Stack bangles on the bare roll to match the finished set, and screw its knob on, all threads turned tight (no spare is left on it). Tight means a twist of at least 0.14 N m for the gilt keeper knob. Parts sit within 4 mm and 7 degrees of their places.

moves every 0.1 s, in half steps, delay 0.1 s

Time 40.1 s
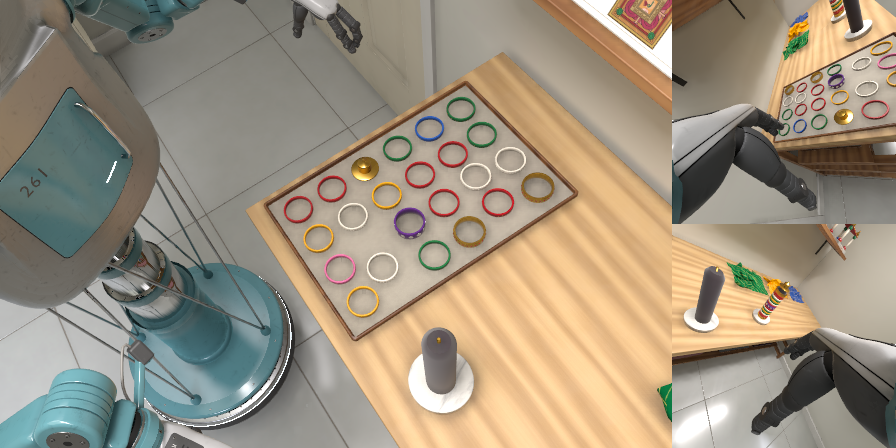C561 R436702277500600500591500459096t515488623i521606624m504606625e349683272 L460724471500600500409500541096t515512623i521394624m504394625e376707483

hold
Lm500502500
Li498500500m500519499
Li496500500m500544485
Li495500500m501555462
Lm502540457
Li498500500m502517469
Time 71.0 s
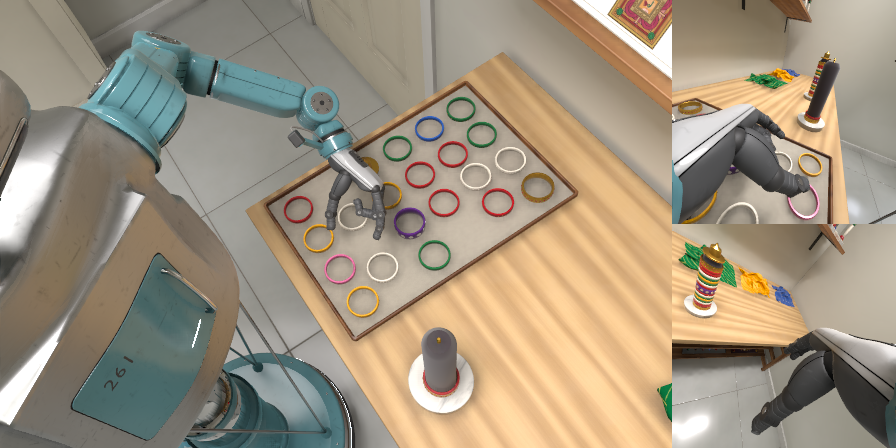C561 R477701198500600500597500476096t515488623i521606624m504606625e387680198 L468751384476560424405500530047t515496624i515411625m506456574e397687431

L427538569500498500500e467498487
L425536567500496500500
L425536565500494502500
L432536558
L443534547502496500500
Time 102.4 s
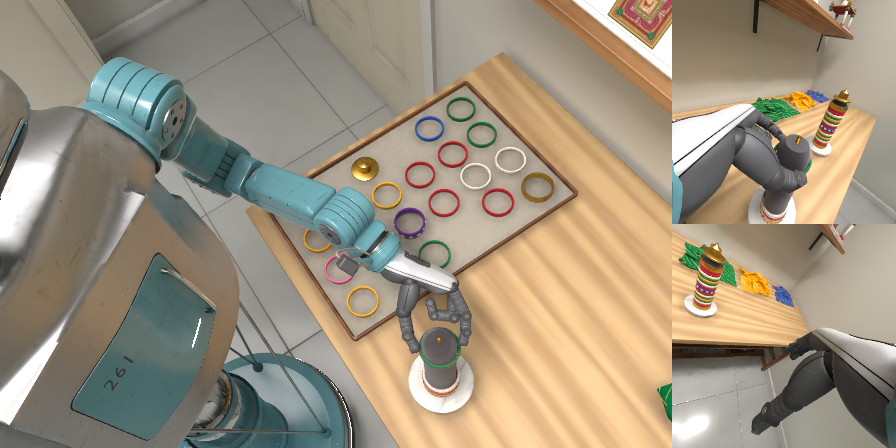C561 R477701198500600500597500476096t515488623i521606624m504606625e387680198 L503727322509560420401500490035t516489624i515420626m506456565e417715398

L500600500
L500602500
L500592500
L500574502
L500554502
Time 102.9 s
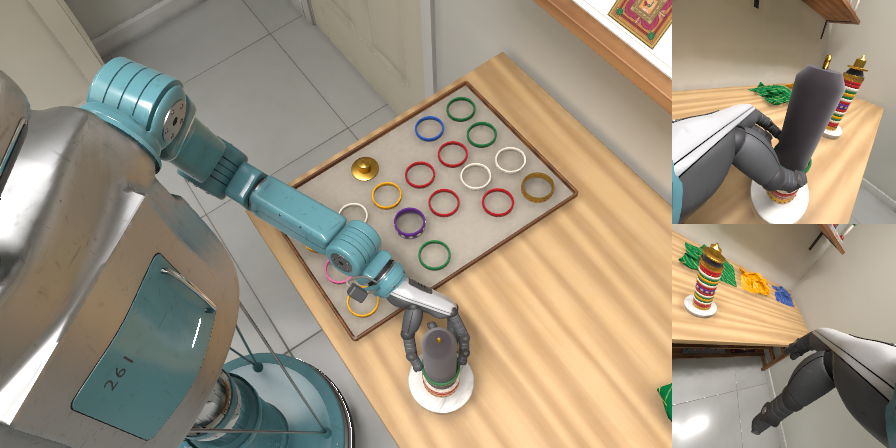C561 R477701198500600500597500476096t515488623i521606624m504606625e387680198 L503752321508560420401500490035t516489624i515420626m506456565e415715398

L500536500
L500520500
hold
hold
hold
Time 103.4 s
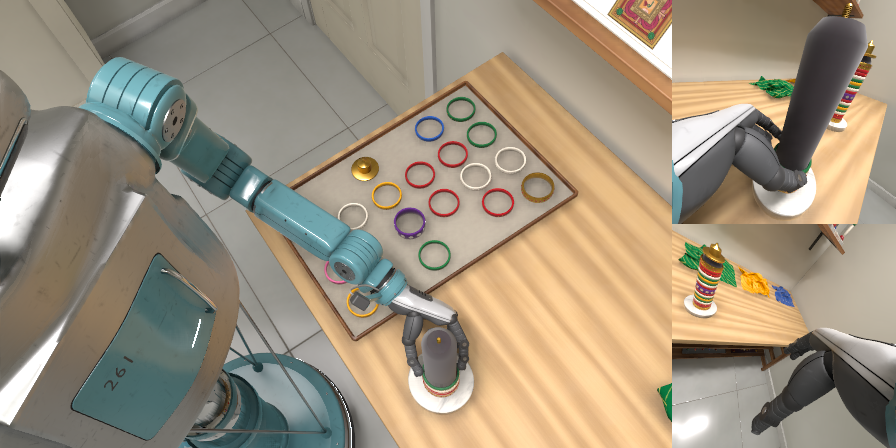C561 R477701198500600500597500476096t515488623i521606624m504606625e387680198 L503759322509560420401500489035t516489624i515420626m506456565e417715398

Lt500497500i500503500
Lt501500500i500501500
Lt500501500i500499500
Lt500502500i500498500
Lt500502500i500498500
Lt500503500i500497500
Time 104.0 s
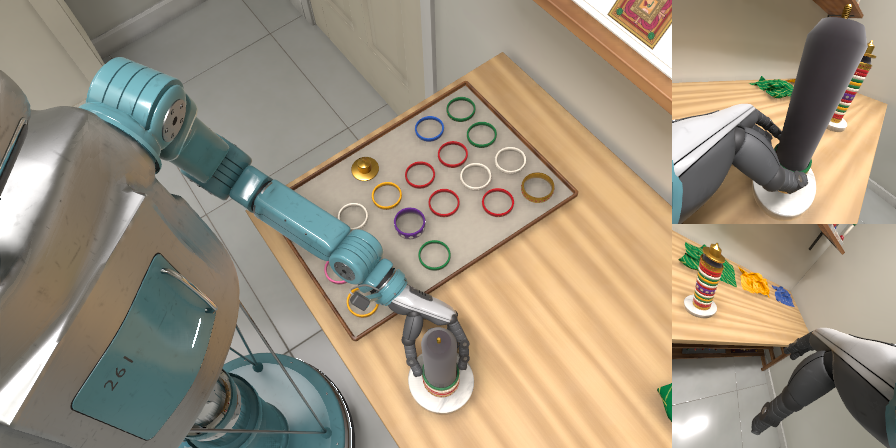C561 R477701198500600500597500476096t515488623i521606624m504606625e387680198 L503758322509560420401500489038t516490624i515418626m506456565e417715398

Lt499506500i500493500m500500504
Lt499504500m500500506
Lm500500506
Lm500500505
L500494502
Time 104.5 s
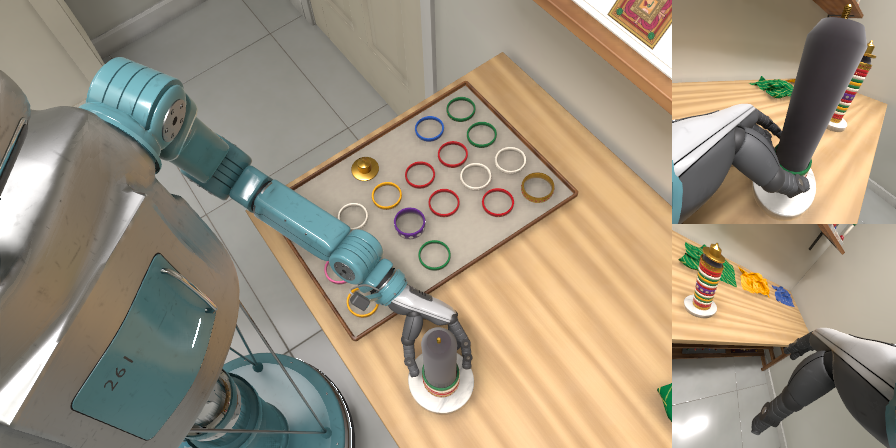C561 R477701198500600500597500476096t515488623i521606624m504606625e387680198 L503758322509560420401500489047t515496624i514411626m506456571e417715398

L499482506
L499466512
L500446518500502502500
L503426526500506502500
L509410533500510500500
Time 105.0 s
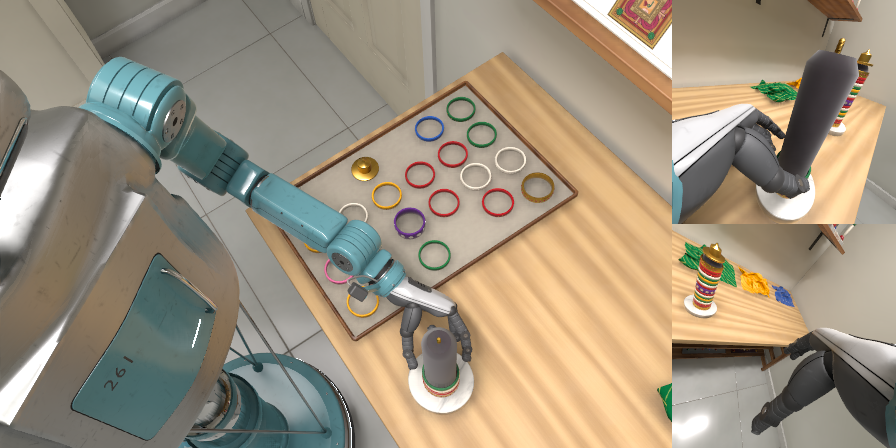C561 R477701198500600500597500476096t515488623i521606624m504606625e387680198 L503752324508560420401500490047t515496624i514411626m506456574e416714401

L510404537500518500500
L510404539500526500500
L506424541500534500500
L498456544500538500500
L481496550498534500500
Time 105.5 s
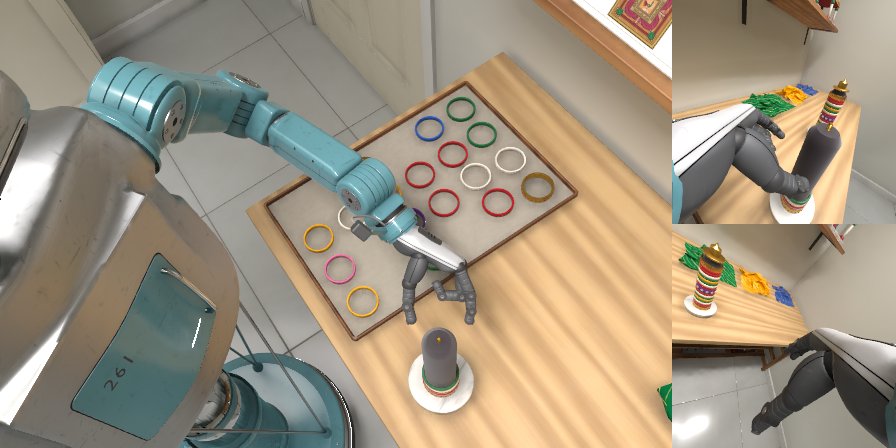C561 R477701198500600500597500476096t515488623i521606624m504606625e387680198 L504729334493560421400500509047t515496624i515411626m506456574e429700422

L462536555498524500500
L449564553500512502500
L439574546
L436576542500498500500
L434578540500492498500
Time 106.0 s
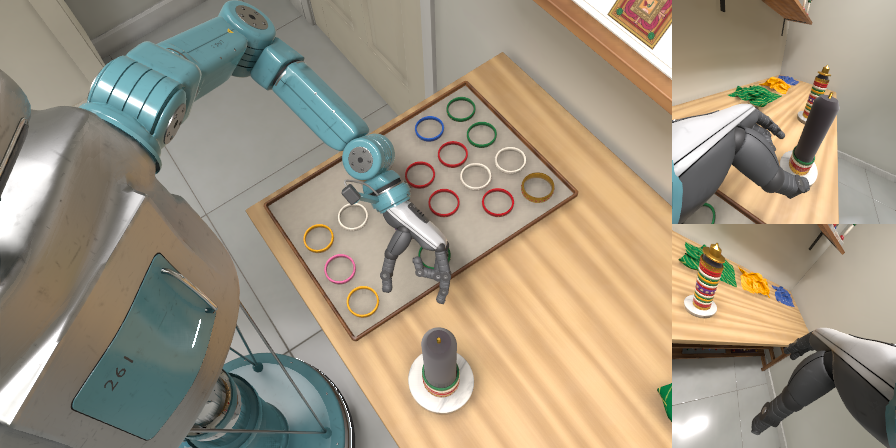C561 R477701198500600500597500476096t515488623i521606624m504606625e387680198 L494738347478560423404499527047t515496624i515411626m506456574e431684436

L432580538500488500500
L432580536500486500500
L437574532500486500500
L445566527500488500500
L460554520502490500500
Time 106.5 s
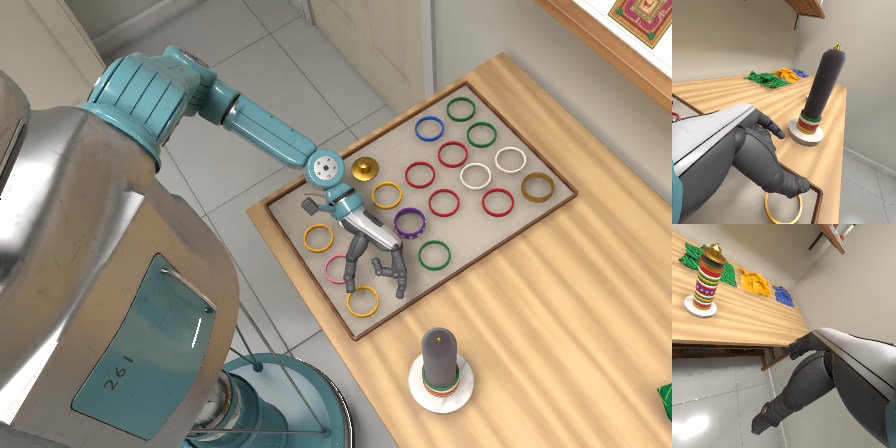C561 R477701198500600500597500476096t515488623i521606624m504606625e387680198 L477758356487560421401500516047t515496624i515411626m506456574e403696426

L475540512
L487524505500498500500
L498510502
hold
L500500500
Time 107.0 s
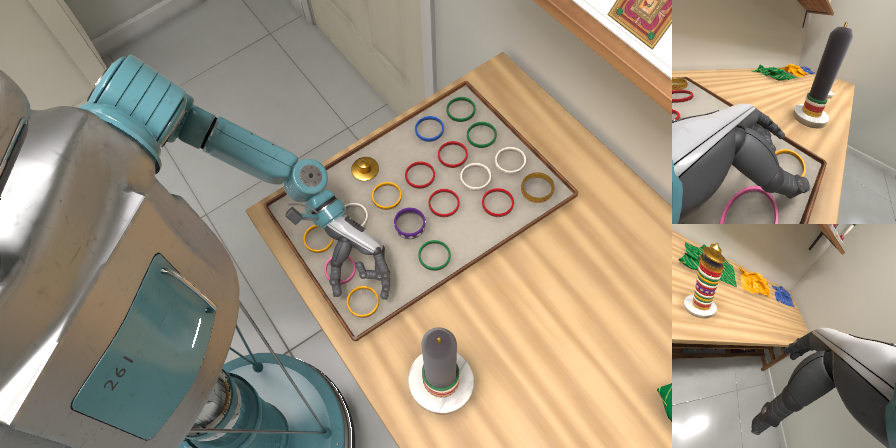C561 R477701198500600500597500476096t515488623i521606624m504606625e387680198 L471767359491560420401500511047t515496624i515411626m506456574e395700418

hold
L500504500
L500518500
L500532502
L500534502
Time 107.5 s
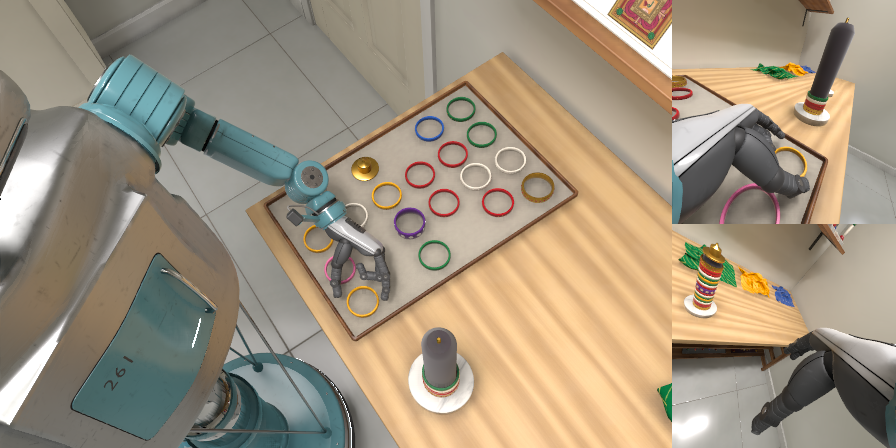C561 R477701198500600500597500476096t515488623i521606624m504606625e387680198 L471770359491560420401500512047t515496624i515411626m506456574e395701417

L500528500
hold
L498508500
hold
Li499499499
Lt498499500
Lt498493500i499504499
Lt498488500i499510500
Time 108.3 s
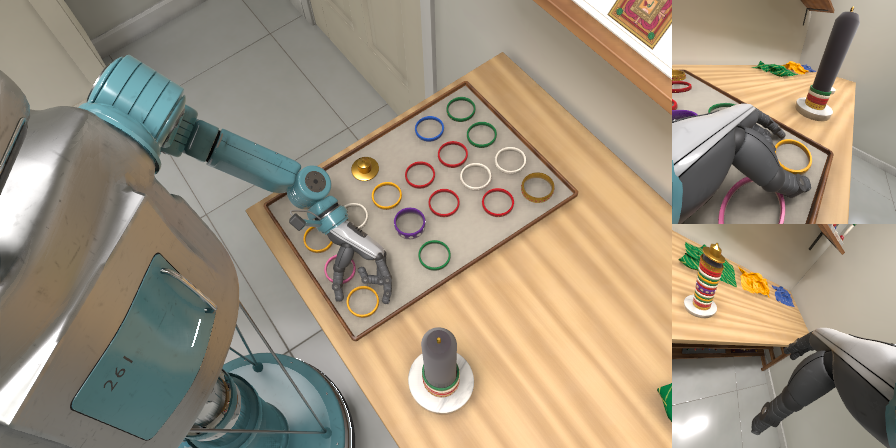C561 R477701198500600500597500476096t515488623i521606624m504606625e387680198 L471774359491560420401500512047t517496624i516411625m506456574e396704413

Lt498498500i499503500
Lt498495500i499508500m500500499
Lt498495500i499508500m500500497
hold
Lt498495500i499507500m500500497
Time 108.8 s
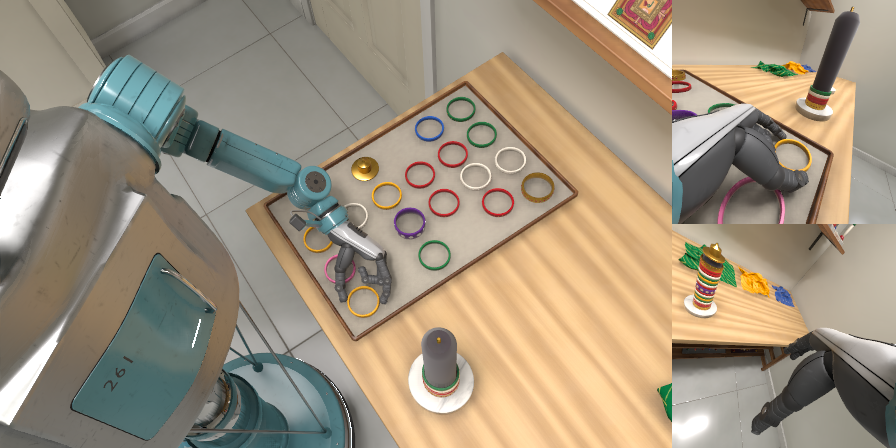C561 R477701198500600500597500476096t515488623i521606624m504606625e387680198 L471774359491560420401500511037t517489624i516417625m506456572e396704413

Lt498495500i499507500m500500497
hold
Lm500500497
hold
L496504500
L496492500t498495500i499507500m500499498
L496476498502502500500e501480528
